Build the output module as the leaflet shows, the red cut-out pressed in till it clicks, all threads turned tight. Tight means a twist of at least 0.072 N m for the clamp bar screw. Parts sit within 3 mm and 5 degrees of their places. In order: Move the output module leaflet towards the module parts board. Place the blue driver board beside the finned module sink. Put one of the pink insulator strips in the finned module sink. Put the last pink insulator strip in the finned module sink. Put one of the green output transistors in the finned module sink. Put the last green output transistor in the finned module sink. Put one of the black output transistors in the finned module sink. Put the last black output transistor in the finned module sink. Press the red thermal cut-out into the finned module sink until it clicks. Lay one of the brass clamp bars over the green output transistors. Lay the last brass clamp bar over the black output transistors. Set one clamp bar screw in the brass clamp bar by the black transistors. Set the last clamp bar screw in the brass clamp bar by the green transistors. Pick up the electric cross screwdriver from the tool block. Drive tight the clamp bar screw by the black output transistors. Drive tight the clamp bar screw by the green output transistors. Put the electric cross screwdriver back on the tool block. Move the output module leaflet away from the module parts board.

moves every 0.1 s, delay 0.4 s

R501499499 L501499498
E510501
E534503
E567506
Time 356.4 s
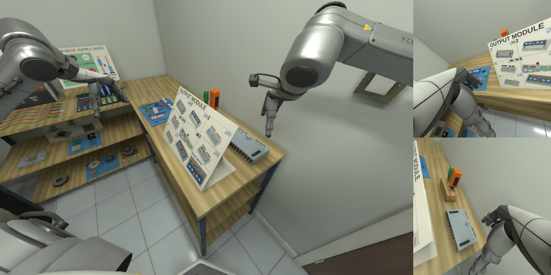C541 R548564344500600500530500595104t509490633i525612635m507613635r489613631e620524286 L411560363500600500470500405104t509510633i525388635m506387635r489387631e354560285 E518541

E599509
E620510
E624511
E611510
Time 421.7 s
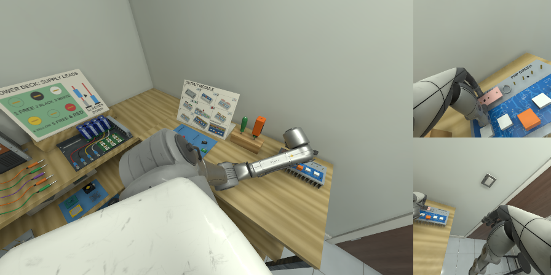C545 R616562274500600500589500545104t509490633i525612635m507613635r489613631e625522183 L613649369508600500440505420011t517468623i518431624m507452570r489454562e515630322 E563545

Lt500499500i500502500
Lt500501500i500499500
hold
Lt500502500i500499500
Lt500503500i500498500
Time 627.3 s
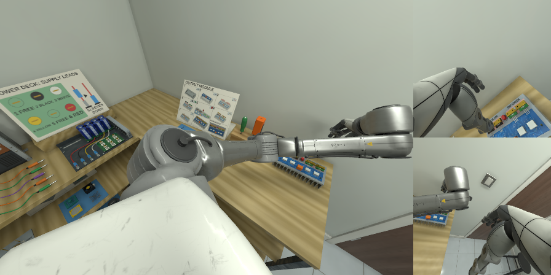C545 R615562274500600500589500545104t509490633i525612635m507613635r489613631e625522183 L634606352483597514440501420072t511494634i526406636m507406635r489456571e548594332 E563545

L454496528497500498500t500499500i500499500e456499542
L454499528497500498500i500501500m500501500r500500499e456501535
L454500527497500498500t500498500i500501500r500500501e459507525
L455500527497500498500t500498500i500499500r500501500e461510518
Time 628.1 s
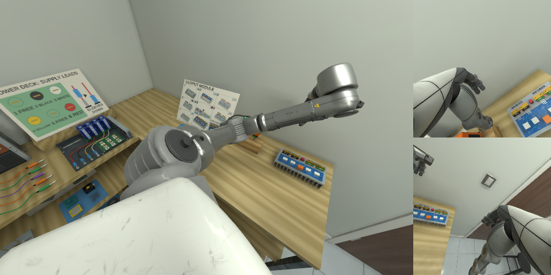C545 R616562274500600500589500545104t509490633i525612635m507613635r489613631e625522183 L603590371492599507440501420065t512490634i526409635m507409635r489456571e523594355 E563545

L460503523498500498500e437477525
L467505519498500498500e447481516
L475508514498500498500e462493506
L486510507
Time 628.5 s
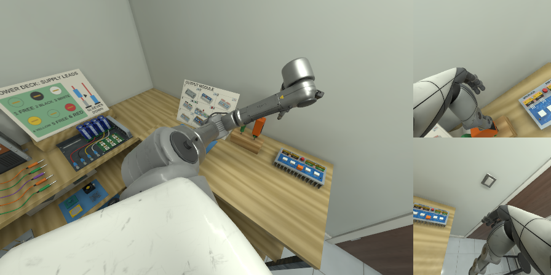C545 R616562274500600500589500545104t509490633i525612635m507613635r489613631e625522183 L584591383497600503440501420063t512489634i526409635m507410635r489456572e502596364 E563545

L495511502
L499507499
hold
hold
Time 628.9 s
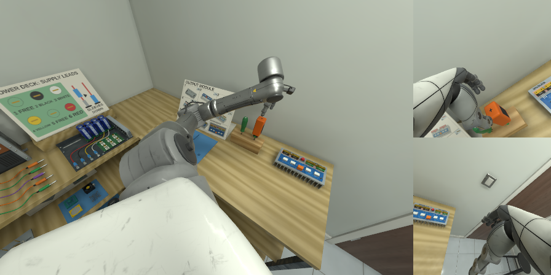C545 R616562274500600500589500545104t509490633i525612635m507613635r489613631e626522182 L570593392500600500440500420063t512489634i526409636m507410635r489456572e479589371 E563545

hold
hold
hold
L501498498
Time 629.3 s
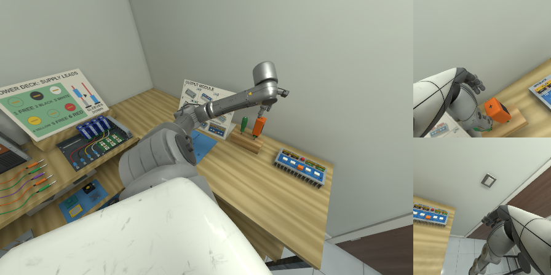C545 R616562274500600500589500545104t509490633i525612635m507613635r489613631e625522182 L569597393500600500440500420063t512489634i526409636m507410635r489456572e476591371 E563545

L501498497
hold
hold
hold
hold
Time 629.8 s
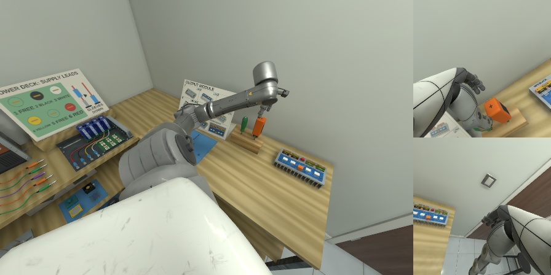C545 R616562274500600500589500545104t509490633i525612635m507613635r489613631e626522183 L569597393500600500440500420063t512489634i526409636m507410635r489456572e476591371 E563545

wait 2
L500507498
L500516498
L500520499
L500521499
L499522498
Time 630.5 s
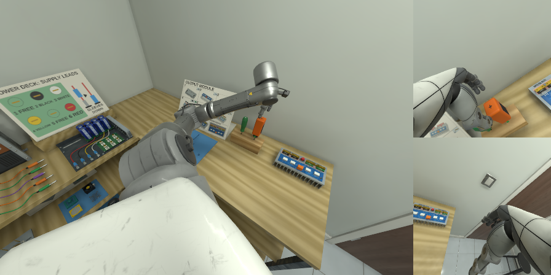C545 R616562274500600500589500545104t509490633i525612635m507613635r489613631e626522183 L569597392500600500440500420063t512489634i526409636m507410635r489456572e477591371 E563545

L499520498
L499516499
L500511498
L499505498
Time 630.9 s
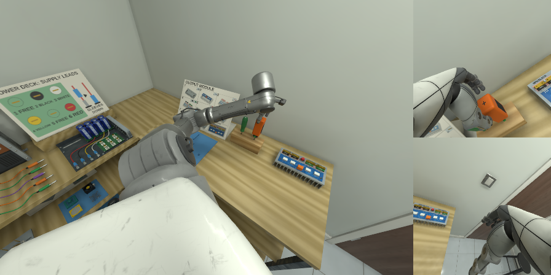C545 R616562274500600500589500545104t509490633i525612635m507613635r489613631e626522183 L569606392500600500440500420063t512489634i526409636m507410635r489456572e475595368 E563545

hold
hold
L500499499
Lt500498500i500502500m500502500
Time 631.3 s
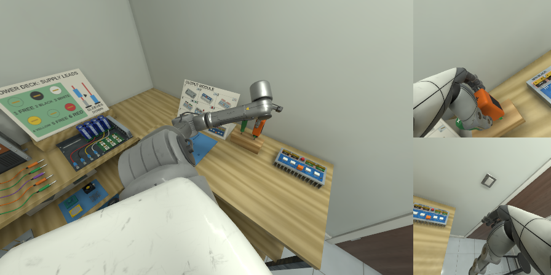C545 R616562274500600500589500545104t509490633i525612635m507613635r489613631e626522183 L569613392500600500440500420063t512489634i526409636m507410635r489456572e473599366 E563545

Lt501495500i500505500m500505500
Li500505500m500505500
Lt501496500i500505500m500505500
Lt501496500i500505500m500505500
Lt501496500i500505500m500505500
Lt501496500i500505500m500505500
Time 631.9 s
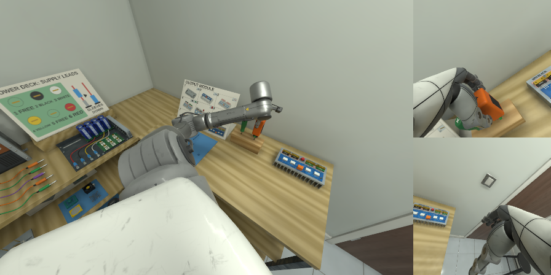C545 R616562274500600500589500545104t509490633i525612635m507613635r489613631e626522183 L569613392500600500440500420057t513486634i526413636m507413636r489456572e472599366 E563545

Lt501496500i500505500m500505500
Lt501496500i500505500m500505500
Lt500501500i500505500m500505500
Lt500501500i500501500m500501500
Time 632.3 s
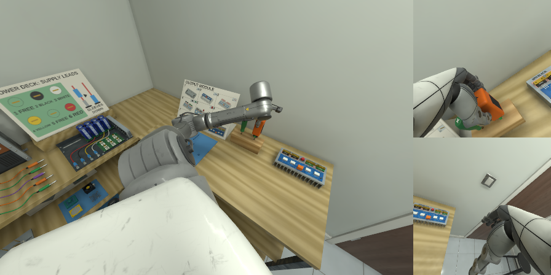C545 R616562274500600500589500545104t509490633i525612635m507613635r489613631e626522183 L569613392500600500440500420046t513481634i526419636m507419635r489456572e472599366 E563545

Lt502479496i499509498m500509497r500500498
Lt505457486i498518495m499517493r500500497
Lt507446475i497526490m499525488r500500497
Lt507448476i497527490r500500497
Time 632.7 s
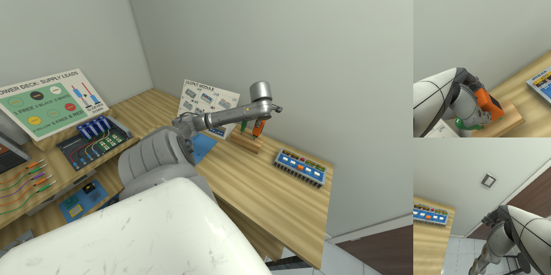C545 R616562274500600500589500545104t509490633i525612635m507613635r489613631e626522183 L569613392500600500440500420040t513481634i526424636m507424636r489456572e472599366 E563545

Lt507448475i496529489m499528487r500500497
Lt507448475r500500497
Lt507448474r500500497
Lt507448474r500499497
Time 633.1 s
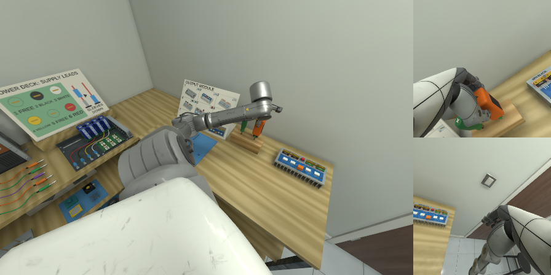C545 R616562274500600500589500545104t509490633i525612635m507613635r489613631e626522183 L569613392500600500440500420035t514476634i526425635m507425635r489456569e472599366 E563545

L499497498t507448474r500499497
L499492498t507448475r500499497
L500484499500500499500t507448475
L500476499t507448474r500499498
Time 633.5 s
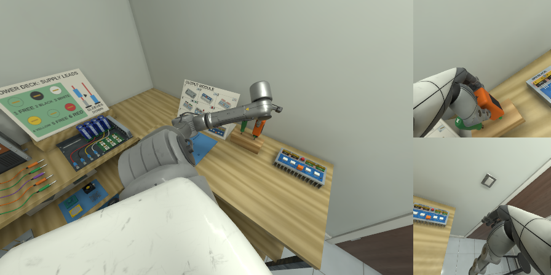C545 R616562274500600500589500545104t509490633i525612635m507613635r489613631e626522183 L569613392500600500440500420035t514476634i525425635m508425635r489456565e473599366 E563545

L499469498t507448474
L500459498t507448474r500499499
L502452497t507448474
L516458490500502500500t507448475r500499500
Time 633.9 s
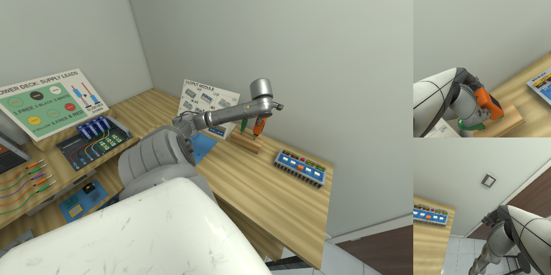C545 R616562274500600500589500545104t509490633i525612635m507613635r489613631e626522182 L569610392500600500440500420035t514476634i525425635m508425635r489455561e473598367 E563545

L533469481500505500500t507448475e535477508
L544482475501506500500t507448475e537476506
L547491473501506499500t507448475e540486500
L547496472500506499500t507448475
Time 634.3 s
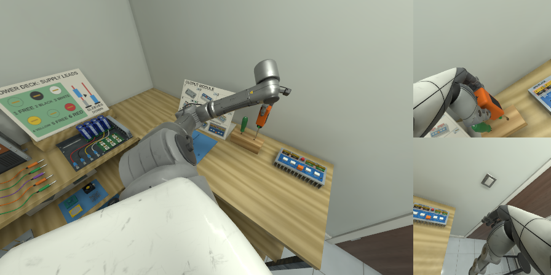C545 R616562274500600500589500545104t509490633i525612635m507613635r489613631e626522182 L571593392501600500440500420035t514476634i525425635m508425635r489454560e478591370 E563545

L547498472500506499500t507448475
L546500473500506499500t507448475
L544503474501505499500t507448475
L537508478501504499500t507448475
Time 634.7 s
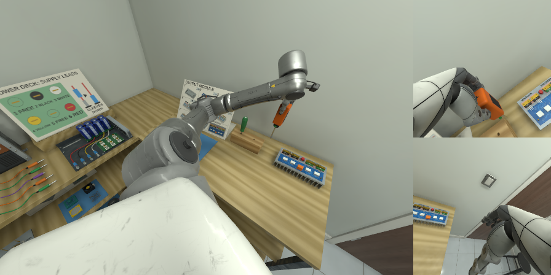C545 R616562274500600500589500545104t509490633i525612635m507613635r489613631e625522182 L589587382500600500433500426035t514476634i525425635m508425635r489453560e493582373 E563545

L527512483500504499500t507448475
L514515490t507448475
L504513496t507448475
L499508499t507448475
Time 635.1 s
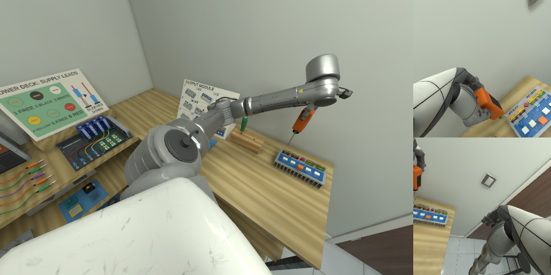C545 R616561274500600500589500545104t509490633i525612635m507613635r489613631e625522183 L609588371500600501427501431035t514476634i525425635m508425635r489453560e512581368 E563545

L499501499500500499500t507448475
Lt507448475i497528490
L499498498t507448475
Lt507448475
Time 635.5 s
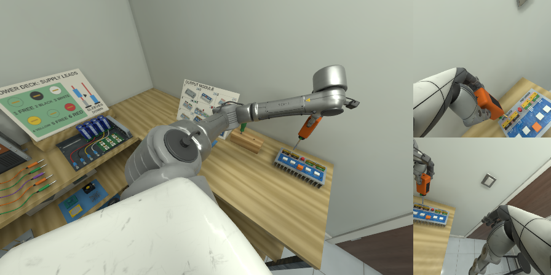C545 R615561274500600500589500545104t509490633i525612635m507613635r489613631e625522183 L614594368501600500425501433035t514476634i525425635m508425635r489453560e517584364 E563545

Lt507448475
Lt507448475
Lt507448475
Lt507448475
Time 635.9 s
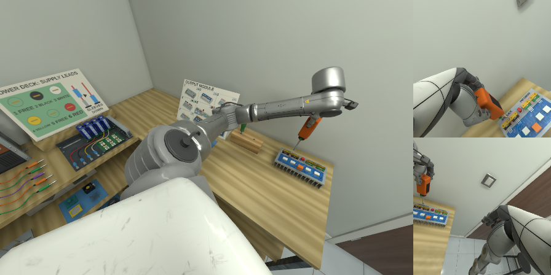C545 R615562274500600500589500545104t509490633i525612635m507613635r489613631e625522183 L614594368501600500425501433035t514476634i526425635m508425635r489453560e516585364 E563545

Lt507448475
Lt507448475
Lt507448475
Lt507448475
Lt507448475
Lt507448475
Lt507448475
Lt507448475
Lt507448475
Lt507448475
Lt507448474
Lt507448474
Lt507448475
Lt507448475
Lt507448474
Lt507448474i497528490
Lt507448474m497529487
L498499498t507448474
L498501498500501500500t507448475
L498503498t507447474m500527487
L499503498t507447474i496527490
L499502498t507447474
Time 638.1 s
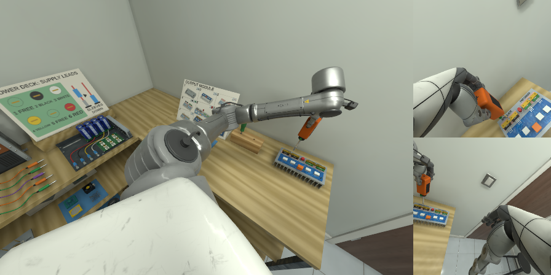C545 R615561274500600500589500545104t509490633i525612635m507613635r489613631e625522183 L614594368501600500425501433035t514476634i527425635m507425635r489453560e516585364 E563545

L499501499t507447474
L499500499t507447474
L499500499t507447474
Lt507447474
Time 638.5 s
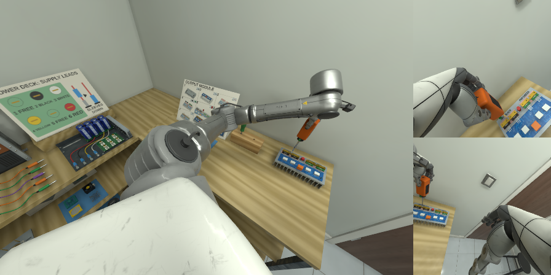C545 R615561274500600500589500545104t509490633i525612635m507613635r489613631e625522183 L614596368501600500425501434035t514476634i527425635m505425635r489453560e515586364 E563545

Lt507447474
L499498498t507447474
Lt507447474
Lt507447474
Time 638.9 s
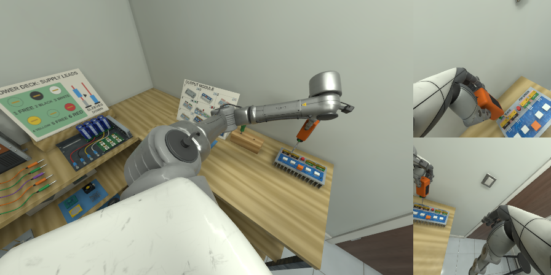C545 R615561274500600500589500545104t509490633i525612635m507613635r489613631e625522183 L614598368501600500425501434035t514476634i527425635m506425635r489453560e515587364 E563545

L499499499t507447474
L499501499t507447474i496528490
L499502499t507447474
L500503499t507447474
L500504499t507447474
Lt507447474
L499505499t507447474
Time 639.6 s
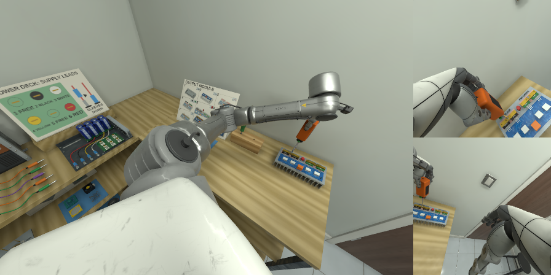C545 R616561274500600500589500545104t509490633i525612635m507613635r489613631e625522183 L614598368501600500425501434035t514476634i527425635m506425635r489453560e515587364 E563545

Lt507447474
Lt507447474
Lt507447474
Lt507447474
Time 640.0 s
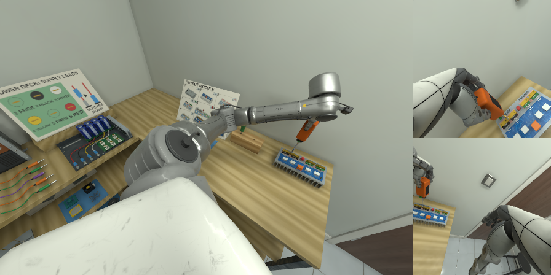C545 R616562275500600500589500545104t509490633i525612635m507613635r489613631e626522183 L614598368502600500425501434035t514476634i528425635m506425635r489453560e515587364 E563545

Lt507447474
Lt507447474
L499505499t507447474
Lt507447474
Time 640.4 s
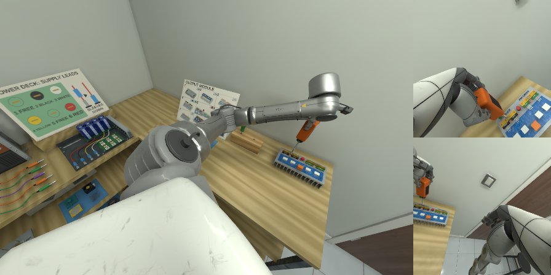C545 R616562275500600500589500545104t509490633i525612635m507613635r489613631e626522183 L614598368502600500425501434035t514476634i528425635m506425635r489453560e515587364 E563545

Lt507447474m500527488
Lt507447474
Lt507447474i494528490
Lt507447474
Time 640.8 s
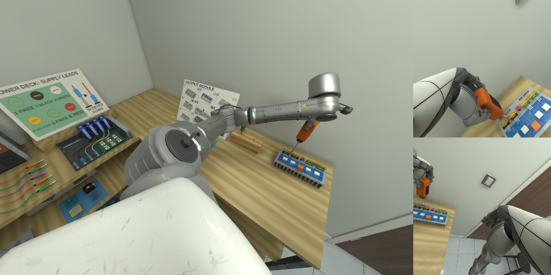C545 R616562275500600500589500545104t509490633i525612635m507613635r489613631e626522183 L614598368502600500425501434035t514476634i528425635m506425635r489453560e515587364 E563545

Lt507447474
L499505499t507447474
Lt507447474
L499505499500500501500t507447474
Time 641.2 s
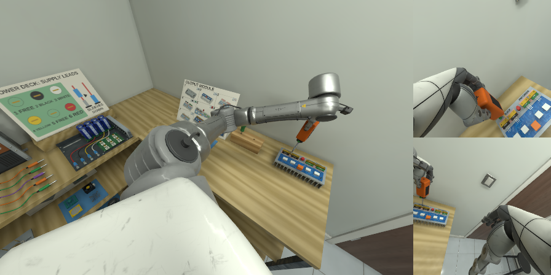C545 R616561275500600500589500545104t509490633i525612635m507613635r489613631e626522183 L614598368502600500425501434035t514476634i526425635m509425635r489453560e515587364 E563545

Lt507447474
Lt507447474
Lt507447474
Lt507447474
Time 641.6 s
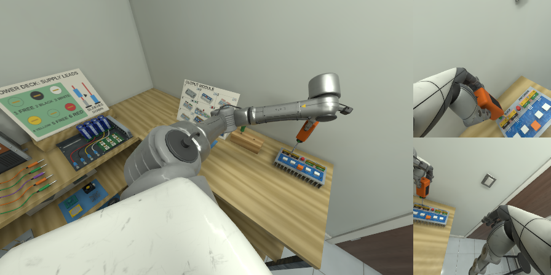C545 R616561275500600500589500545104t509490633i525612635m507613635r489613631e626522183 L614598368502600500425501434035t514476634i525425635m508425635r489453560e515587364 E563545

Lt507447474
Lt507447474
L499505499t507447474
Lt507447474
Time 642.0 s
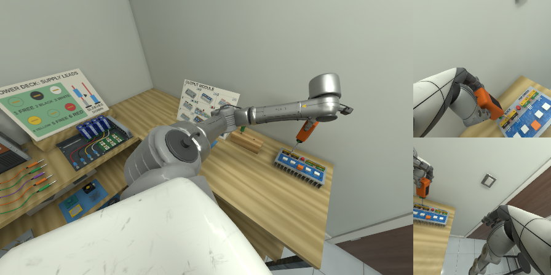C545 R616561275500600500589500545104t509490633i525612635m507613635r489613631e626522183 L614599368501600500425501434035t514476634i525425635m508425635r489453560e515587364 E563545

Lt507447474
Lt507447474
Lt507447474
Lt507447474
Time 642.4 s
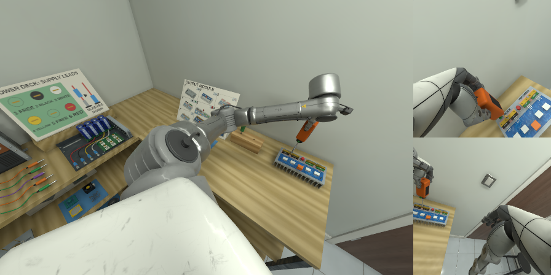C545 R616561275500600500589500545104t509490633i525612635m507613635r489613631e626522183 L614599368501600500425501434035t514476634i525425635m508425635r489453560e515587364 E563545

Lt507447474
Lt507447474m497528487
Lt507447474
Lt507447474m499527488
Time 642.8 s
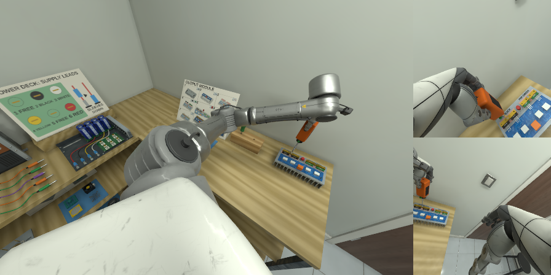C545 R616561275500600500589500545104t509490633i525612635m507613635r489613631e626522183 L614599368501600500425501434035t514476634i525425635m508425635r489453560e515587364 E563545

Lt507447474m503526488
Lt507447474
Lt507447474i499529489
Lt506448474
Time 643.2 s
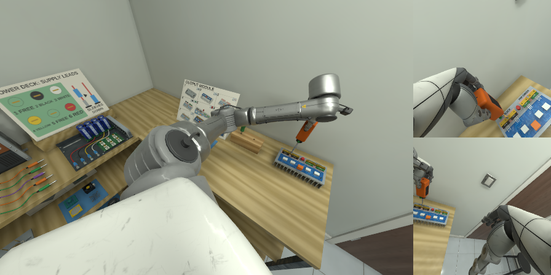C545 R616561275500600500589500545104t509490633i525612635m507613635r489613631e625522183 L614599368501600500425501434035t514476634i523424635m502426635r489453560e515587364 E563545

Lt506447475i497528490m498527488
L499504499t507447474
Lt507447474
L499505499t507447474
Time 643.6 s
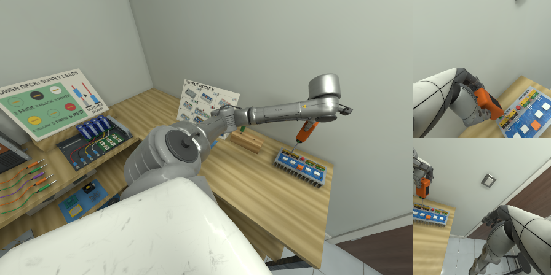C545 R616561275500600500589500545104t509490633i525612635m507613635r489613631e625522183 L614599368501600500425501434035t514476634i527425635m508425635r489453560e515587364 E563545

Lt507447474
Lt507447474
Lt507447474
Lt506448475
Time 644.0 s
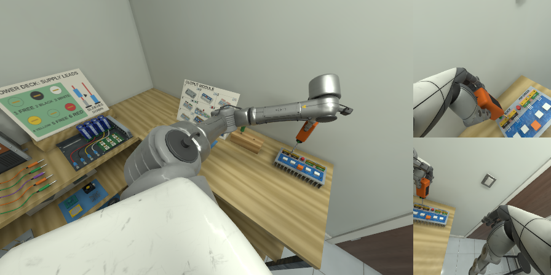C545 R616561275500600500589500545104t509490633i525612635m507613635r489613631e626522183 L614599368501600500425501433035t514476634i527425635m506425635r489453560e515588364 E563545

Lt506448474
L499505499500502500500t506448474
L499504499500499500500t506448474
L499502499500497500500t506448475
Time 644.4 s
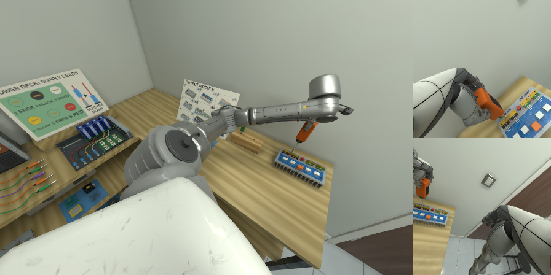C545 R616561275500600500589500545104t509490633i525612635m507613635r489613631e626522183 L614599368501600500426501432035t514476634i526425636m506425635r489453560e515588364 E563545

L499500499500498501500t506448475
L499498498500499501500t506447475
L499496498t506447475
L499494498t506447474
L499492499t506447474
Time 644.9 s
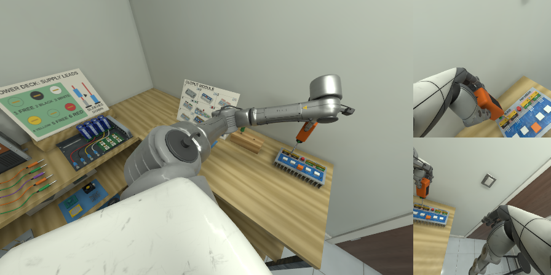C545 R616561275500600500589500545104t509490633i525612635m507613635r489613631e626522183 L614599368502600500429501430035t514476634i527425636m506425635r489453560e516588363 E563545

L499489498t506448474
L501481496t506448474
L506475492501501499500t506448474
L519479482501503500500t506448474
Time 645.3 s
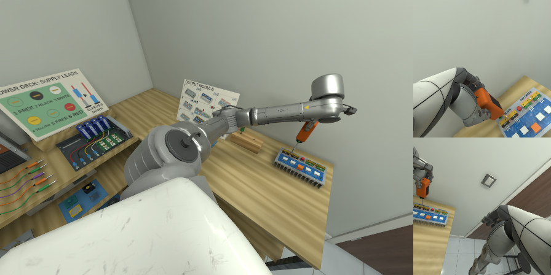C545 R615561274500600500589500545104t509490633i525612635m507613635r489613631e625522182 L614599368501600500430500429035t514476634i527425636m506425636r489453560e516587363 E563545

L531493473500503501500t506448474
L538498470500503500500t506448474
L538499471500503500500t506448474
L531500474500503500500t506448474
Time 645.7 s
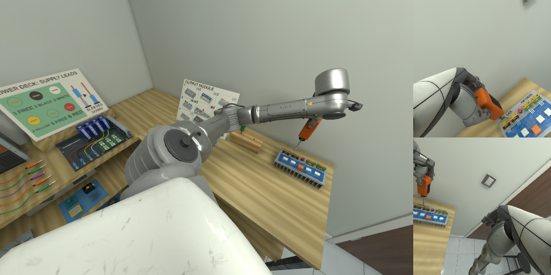C545 R615561274500600500589500545104t509490633i525612635m507613635r489613631e625522182 L615593367502600501429502429035t514476634i527425636m507425636r489453560e519585362 E563545

L522501479500502499500t506448474
L512504487t506448474
L505506494t506448474e504500496
L501504498t506448474
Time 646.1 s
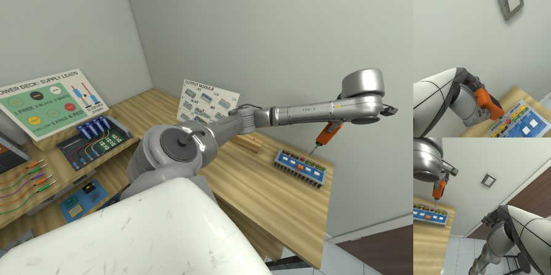C545 R616562274500600500589500545104t509490633i525612635m507613635r489613631e625522183 L630592356500600501426501432035t514476634i527425636m507425636r489453560e533582355 E563545

Lt506448474
Lt506448474
L499498499t506448474i495529489
Lt506448474
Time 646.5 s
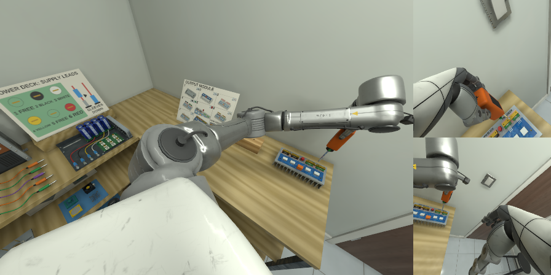C545 R615561274500600500589500545104t509490633i525612635m507613635r489613631e625522183 L638594350501600501425501434035t514476634i527425636m507425636r489453560e539581351 E563545

Lt506448474
Lt506448474
Lt506448474
Lt506448474
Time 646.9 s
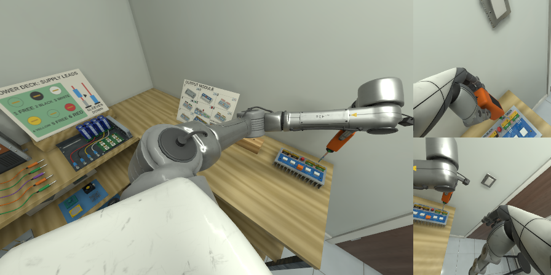C545 R615562274500600500589500545104t509490633i525612635m507613635r489613631e625522183 L638595350501600501425501434035t514476634i527425636m507425636r489453560e538581351 E563545

Lt506448474
Lt506448474
Lt506448474
Lt506448474
Lt506448475
Lt506448475
Lt506448474
Lt506448474
Lt506448475
Lt506448475
L498500499501501500500t506448475
L498502499t506448475
L499502499t506448475m499528487
L499502499t506448475
L499502499t506448475
L499501499t506448475
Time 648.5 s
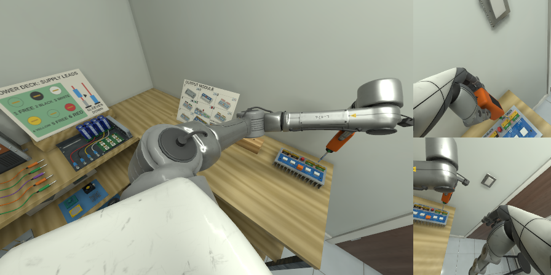C545 R615562274500600500589500545104t509490633i525612635m507613635r489613631e625522183 L638596350501600501425502434035t514476634i526425636m506425636r489453560e538582351 E563545

L499500499t506448475
L498500499t506448475
Lt506448475
L499498499t506448475
